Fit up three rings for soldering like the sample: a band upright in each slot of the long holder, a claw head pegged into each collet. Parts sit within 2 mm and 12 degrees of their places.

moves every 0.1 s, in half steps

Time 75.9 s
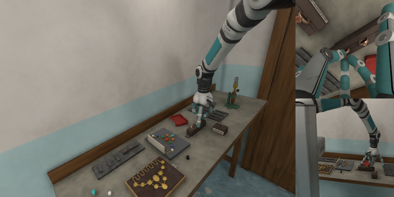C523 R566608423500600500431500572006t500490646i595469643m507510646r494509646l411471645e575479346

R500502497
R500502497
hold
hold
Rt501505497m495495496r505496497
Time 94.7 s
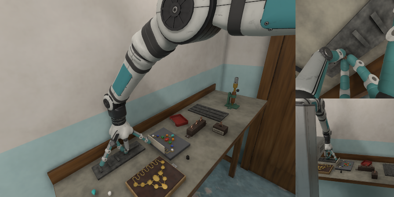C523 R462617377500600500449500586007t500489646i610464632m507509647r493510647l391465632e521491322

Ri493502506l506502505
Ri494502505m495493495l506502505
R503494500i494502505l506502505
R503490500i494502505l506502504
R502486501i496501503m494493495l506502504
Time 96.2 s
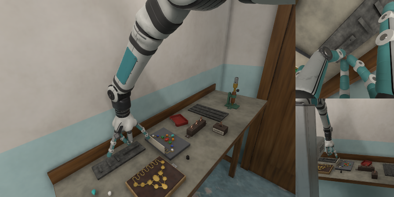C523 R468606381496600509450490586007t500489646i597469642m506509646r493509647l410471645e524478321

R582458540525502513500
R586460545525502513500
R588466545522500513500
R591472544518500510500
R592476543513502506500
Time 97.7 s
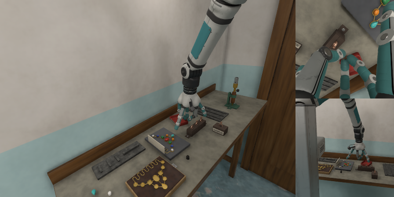C523 R544600408499600508453493588007t500489646i597469642m507509647r494510647l410471645e562461336

R547534506486500492500t500507496
R522534503495500497500t500505497m496494496r502497498
R507520500
Ri503499498l499500500
R500496497500500500500
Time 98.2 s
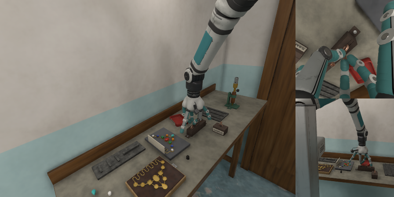C523 R549606408501600503453498588007t500489646i598468641m507508647r493509647l410471645e564468340

hold
hold
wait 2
R500498497
R498498496
hold
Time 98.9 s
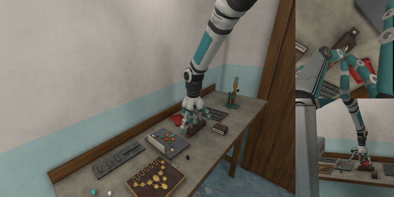C523 R548606408501600503453498588007t500489646i600467640m507508647r493509647l410471645e564468340

hold
hold
R501502498501506498500
R501506498503510500500
R501508498t501506497m495495496r502498499l500500499
R503506500
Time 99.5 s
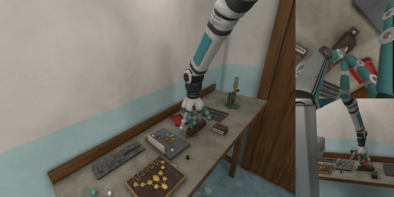C523 R548607408502600504457497590007t500489646i600467640m507508647r493509647l410471645e564468340

R501504498
R501504498
R501504498
R501502498
hold
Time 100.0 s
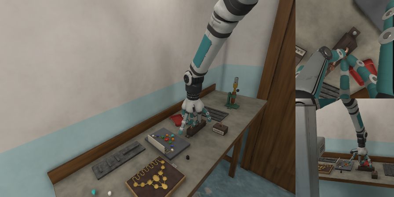C523 R548609408502600504457497590007t500489646i600467640m506509647r493510647l410471644e564470340

Rt501506497i499500500m495493496r504497498l501500501
hold
hold
Rt500503498i501500500m497497497r502499499
Rt500500499i500500501m500500499r499500500l499500499
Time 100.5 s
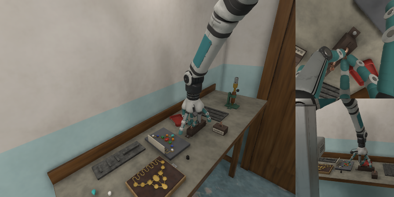C523 R548609408502600504457497590007t500489646i600467640m507509647r493510647l410471645e564470340

Rt500499500i500500501m500501500r499501500
Rm500501500
Rt500499500m500501500r499501500
Rt500499500m501501500r499501500
Rt500495500i502500499m503504500r497504500l499500500
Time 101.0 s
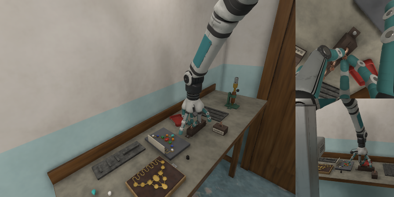C523 R548609408502600504457497590011t500487646i599468640m508511647r491511647l409471644e564470340

Rt500495500i507498495m503505500l489496494
Ri508497493m503504500l485495491
Ri505498496r499502500
R502484497503500500500t500497500i504499497m502502500r499502499l489496492
R505460496509500501500t500494501i504499497m503504500r497505500l492497493
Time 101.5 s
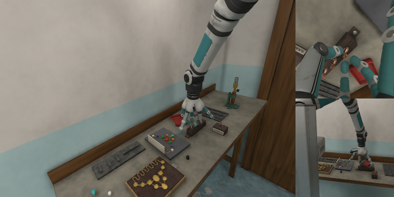C523 R548608408502600505457497590021t500482646i605466636m511515647r489515647l394466635e564468340

R513442495519500504500t500491500i504499496m505507500r495507500l494498495
R523440494530500506500t500490500i504499496m506509500r494509500l496499497
R529446496534498507500t500489500m507509500r493509500
R531454497536498508500t500489500i503499497m507510500r493510500
R531458497535500510500t500492500
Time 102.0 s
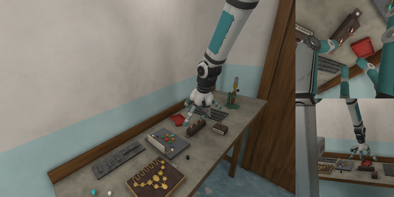C523 R555593409495594534458467584053t500465647i606466635m520528646r480528647l388464630e569451331

R531458497535500510500
R528460498534500511500
R524466497529500511500
R516476499520500507500
hold
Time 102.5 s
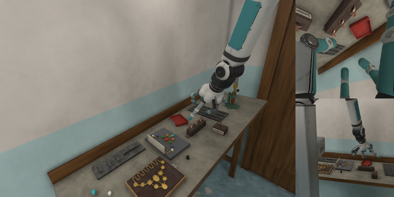C523 R561584409488582556461444573060t500462646i606466635m522531647r478531647l388464630e575443326

hold
R501498498
hold
hold
hold
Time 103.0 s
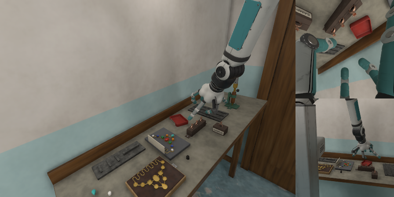C523 R561584409488582556461444573060t500462646i606466635m522531647r478531647l388464630e575443326

hold
hold
hold
hold
hold
